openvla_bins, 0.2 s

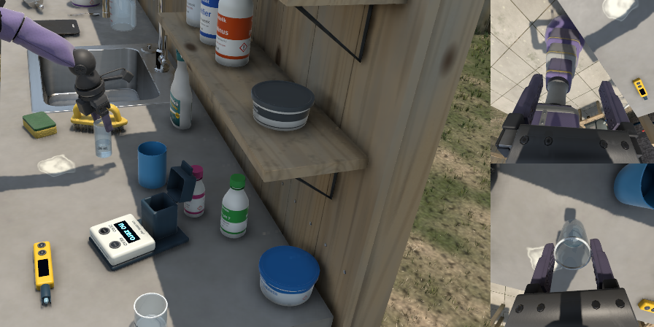R -358 -102 1383, 9 72 68, 71 44 -56, 41. L -620 -256 1269, -9 84 54, 90 30 -31, 68. Camera 826, 9 -84 -54

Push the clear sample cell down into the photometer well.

145 128 97 126 133 131 137 128 128 128 128 128 128 255
